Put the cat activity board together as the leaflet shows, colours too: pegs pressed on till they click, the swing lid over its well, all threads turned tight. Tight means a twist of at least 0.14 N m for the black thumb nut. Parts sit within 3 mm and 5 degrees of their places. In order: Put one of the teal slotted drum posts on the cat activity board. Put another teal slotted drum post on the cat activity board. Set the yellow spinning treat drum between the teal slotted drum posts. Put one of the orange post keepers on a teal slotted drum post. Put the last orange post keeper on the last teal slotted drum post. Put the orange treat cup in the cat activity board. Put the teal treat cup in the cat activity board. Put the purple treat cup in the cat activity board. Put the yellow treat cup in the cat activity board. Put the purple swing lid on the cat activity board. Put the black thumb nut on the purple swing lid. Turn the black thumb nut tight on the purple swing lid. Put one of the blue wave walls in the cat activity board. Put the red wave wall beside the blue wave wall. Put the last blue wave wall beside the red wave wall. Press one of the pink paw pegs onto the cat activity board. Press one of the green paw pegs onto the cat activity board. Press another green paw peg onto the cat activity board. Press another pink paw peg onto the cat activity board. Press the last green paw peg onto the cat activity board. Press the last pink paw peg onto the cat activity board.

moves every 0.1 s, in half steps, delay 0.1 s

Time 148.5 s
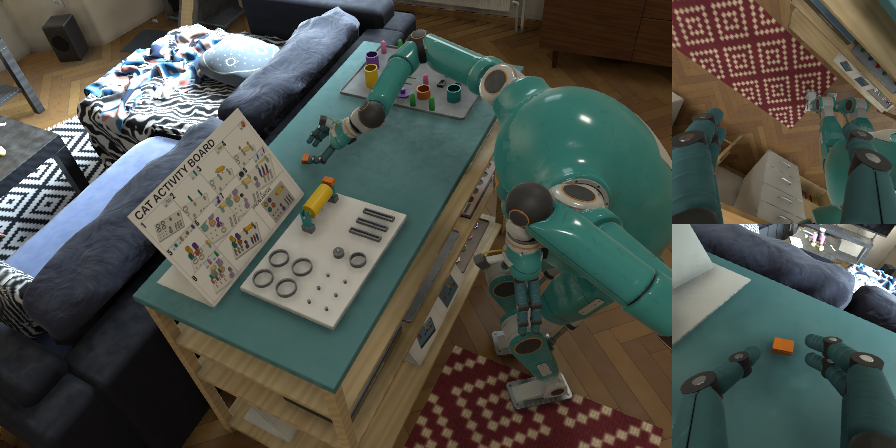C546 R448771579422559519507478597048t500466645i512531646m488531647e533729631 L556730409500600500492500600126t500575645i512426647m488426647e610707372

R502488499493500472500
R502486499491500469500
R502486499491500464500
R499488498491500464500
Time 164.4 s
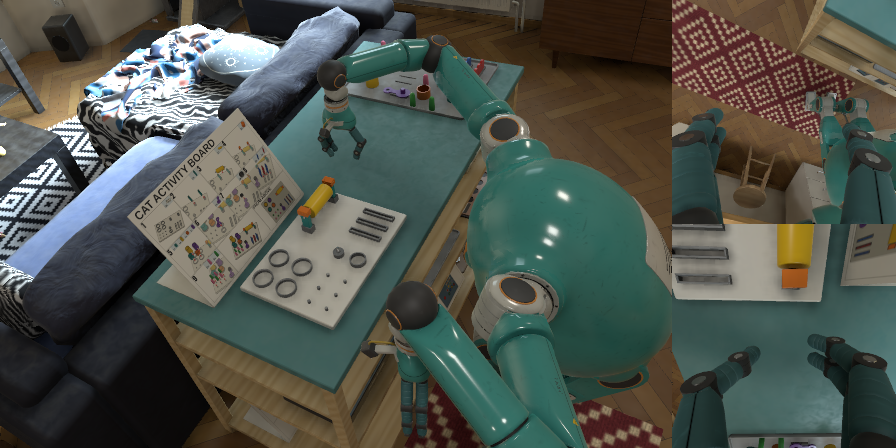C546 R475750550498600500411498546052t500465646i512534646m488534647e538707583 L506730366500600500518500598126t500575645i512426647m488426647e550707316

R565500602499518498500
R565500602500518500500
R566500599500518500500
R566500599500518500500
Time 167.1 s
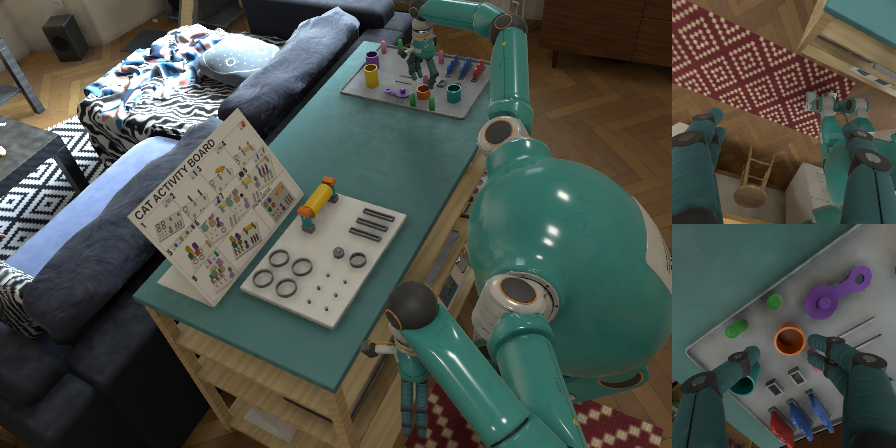C546 R535764643499600500450499587052t500465646i512534646m488534647e584700586 L506730366500600500518500598126t500575645i512426647m488426647e550707316

R498522510
R498532505
R499536503
R500534500
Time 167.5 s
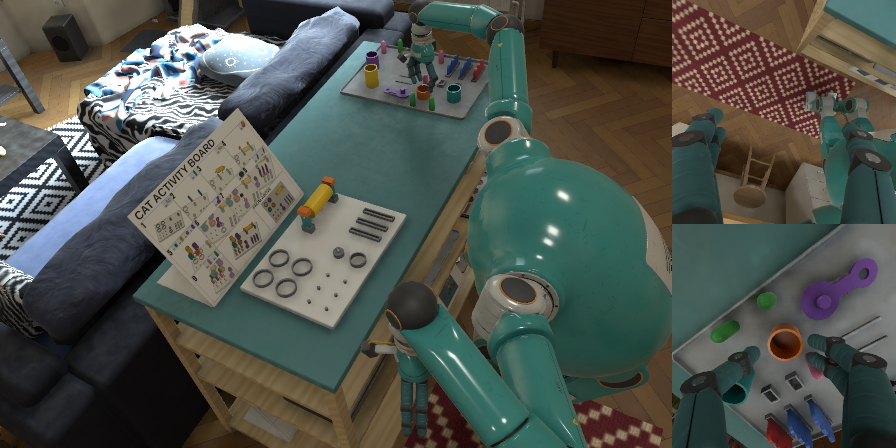C546 R534770644499600501451499587052t500465646i512534646m488534647e582701586 L506730366500600500518500598126t500575645i512426647m488426647e550707316

R500524500
R500516500
hold
R500504500
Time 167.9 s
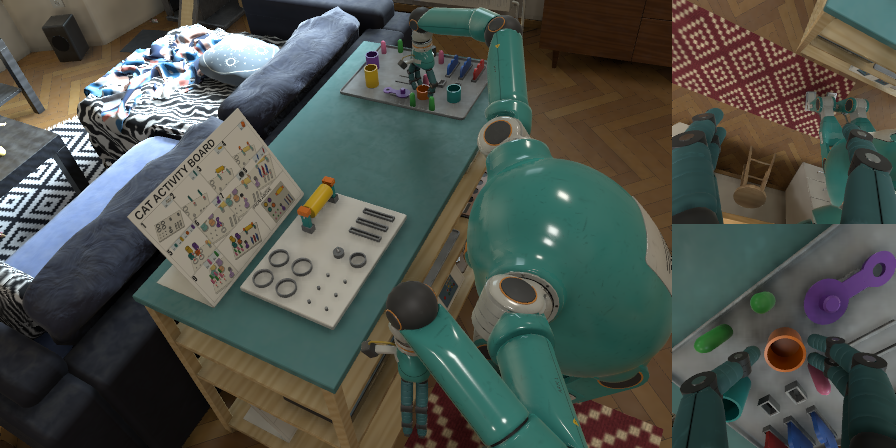C546 R534774644499600501451499587052t500465646i512534646m488534647e581702587 L506730366500600500518500598126t500575645i512426647m488426647e550707316

hold
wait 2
Rt500505500i500495500m500494500
hold
Rt500505500
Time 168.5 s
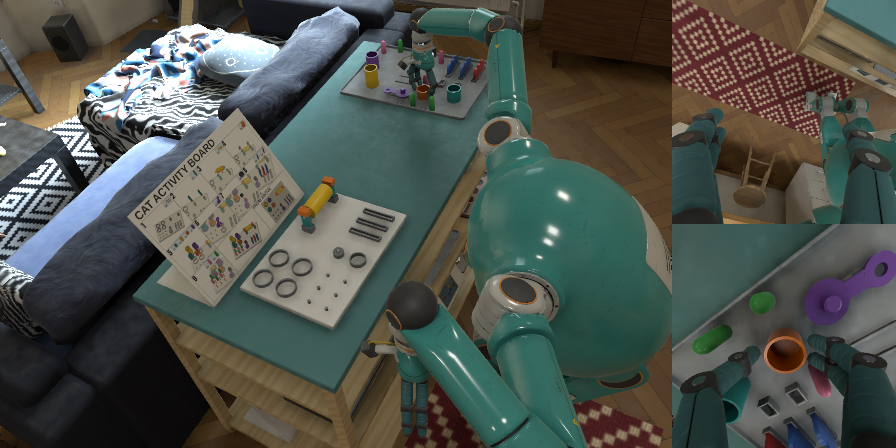C546 R534775644499600501451499587051t500465646i512533646m488534647e581702587 L506730366500600500518500598126t500575645i512426647m488426647e550707316

Rt500505500i500495500m500494500
Rt500505500i500495500m500494500
Rt500505500i500495500m500494500
Rt500502499i500499500m500498499
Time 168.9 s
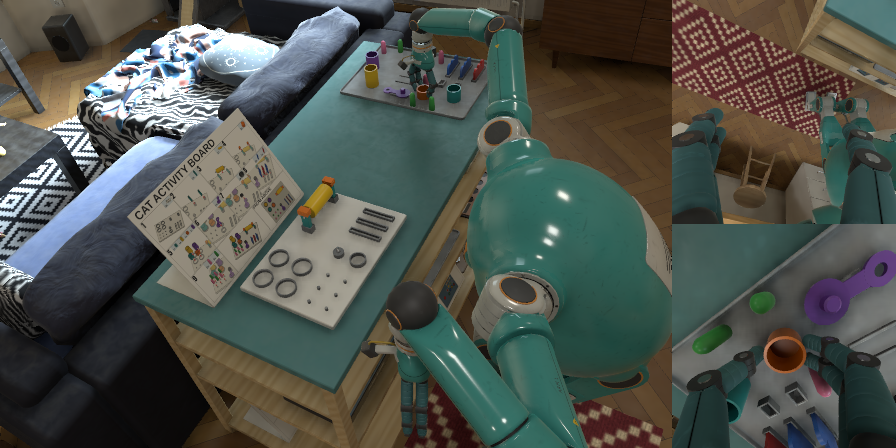C546 R534775644499600501451499587039t500471646i512527647m488527647e581702587 L506730366500600500518500598126t500575645i512426647m488426647e550707316

R499498498t500507498i500496499m500495498
R500492500t500512496i500493498m500491497
R500482500t500514496i500490497m500489497
R500464500
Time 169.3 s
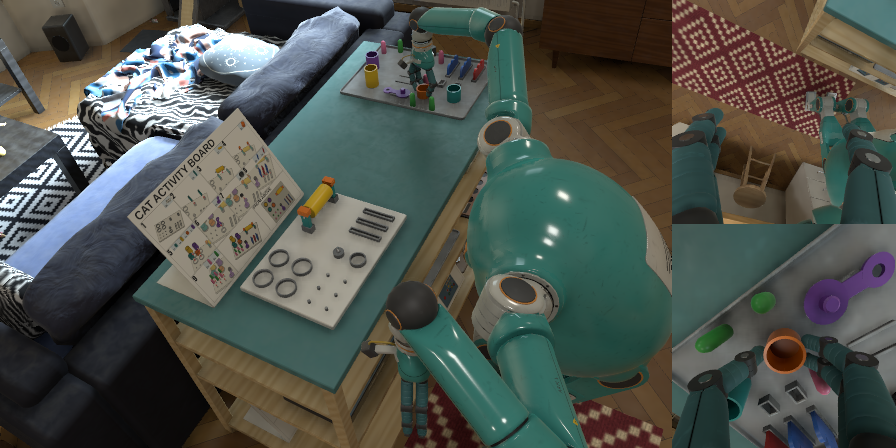C546 R535773644499600501451499587037t500473645i512527647m488526647e581702587 L506730366500600500518500598126t500575645i512426647m488426647e550707316

R500444500m500489497
R500426500
R498416496e504500498
R494420487500498500500
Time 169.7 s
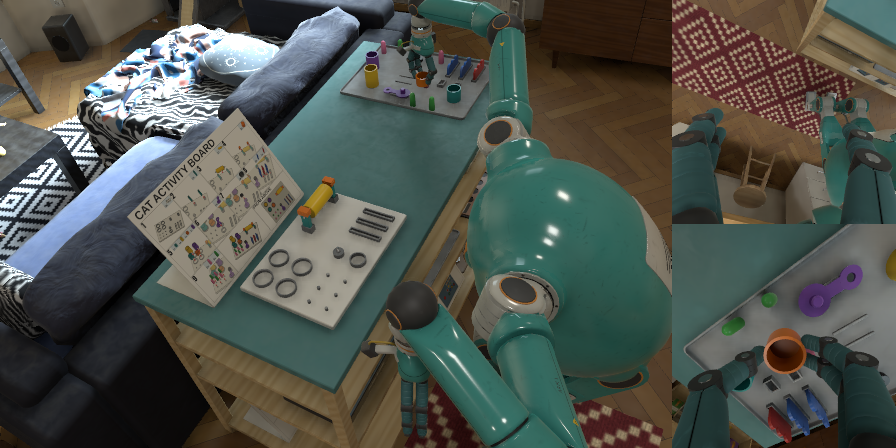C546 R534760644499600501451499587036t500473645i512526646m488526647e583701586 L506730366500600500518500598126t500575645i512426647m488426647e550707316

R486432471500494500500
R473446449499492498500
R461460428499490498500
R451474413500486500500
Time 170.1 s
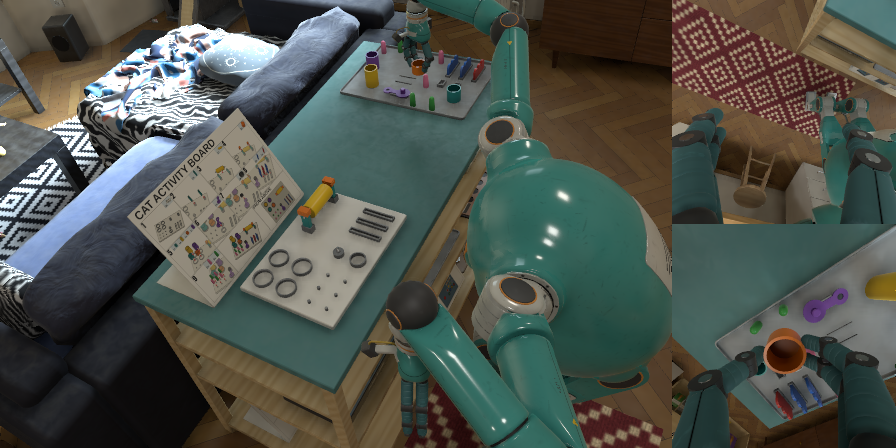C546 R530746636499600501447499585036t500473645i512526646m488526647e584700585 L506730366500600500518500598126t500575645i512426647m488426647e549707316

R447488399500484500500
R444496394500484500500
R443500392498486501500e489504505
R441500393498486501500e480512510
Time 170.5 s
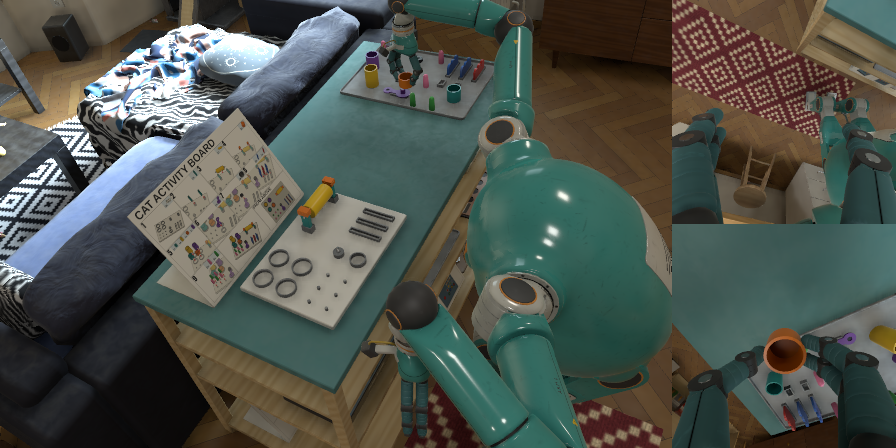C546 R518744614499600502438498578036t500473645i512526646m488526647e587698584 L506730366500600500518500598126t500575645i512426647m488426647e549707316

R441500393497484499500e469510510
R442500395497484499500
R442500395500484500500
R442500395500484500500
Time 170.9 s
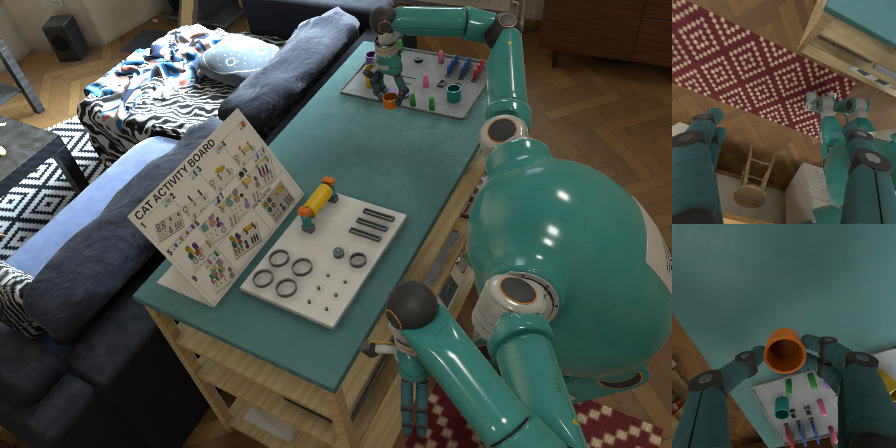C546 R506744591499600501429498571036t500473645i512526646m488526647e581700586 L506730366500600500518500598126t500575645i512426647m488426647e549707316

R442500395498484501500
R441500393498484501500
R441500393498484501500
R442500395500484500500
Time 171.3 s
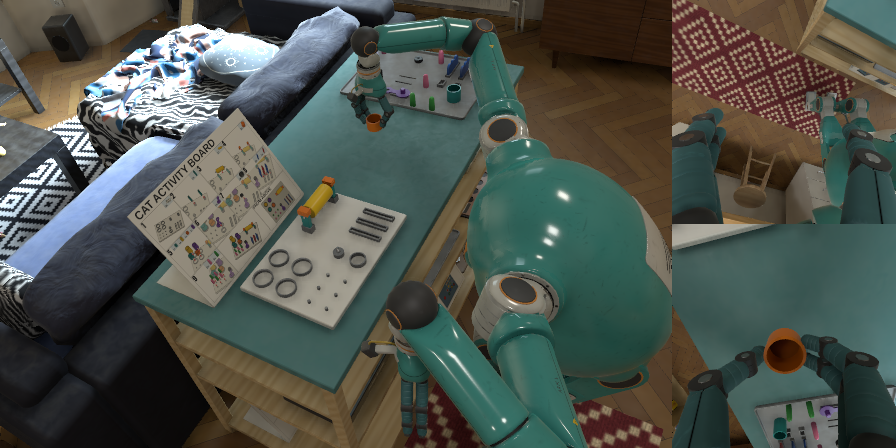C546 R493744568499600501421498561036t500473645i512526646m488526647e566702588 L506730366500600500518500598126t500575645i512426647m488426647e549707316

R442500395500484500500
R441500393500484500500e399508476
R441500393498484501500
R442500395498484501500
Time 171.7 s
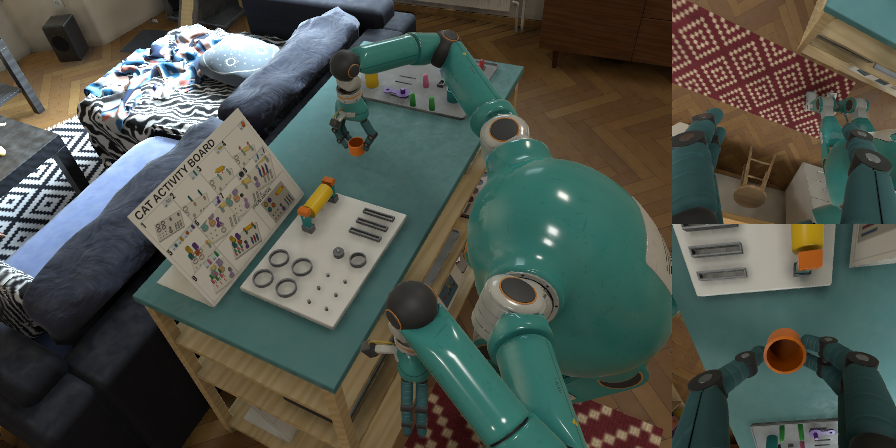C546 R480744544499600501414498551036t500473645i512526646m488526647e544705584 L506730366500600500518500598126t500575645i512426647m488426647e549707316

R442500395500484500500
R441500393500484500500
R443500392498484501500e413488431
R444500394498484501500e423476424
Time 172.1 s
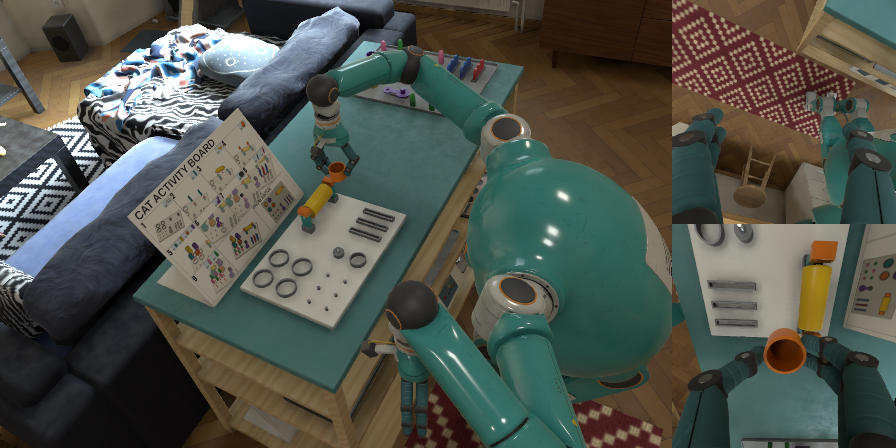C546 R468744521499600501409499541036t500473645i512526646m488526647e522707573 L506730366500600500518500598126t500575645i512426647m488426647e549707316

R442498395499486503500e427482418
R441500393499484503500e428494411
R442502395500484500500e433498403
R443508396500484500500e444500403
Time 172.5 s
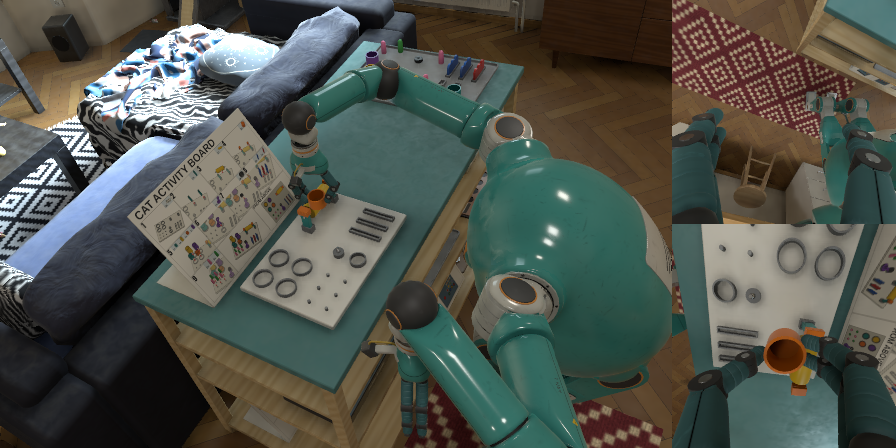C546 R454744495499600500404499529036t500473645i512526646m488526647e502703550 L506730366500600500518500598126t500575645i512426647m488426647e549707316

R448516401499486503500
R455524417499488503500
R466536439499490503500
R480552463
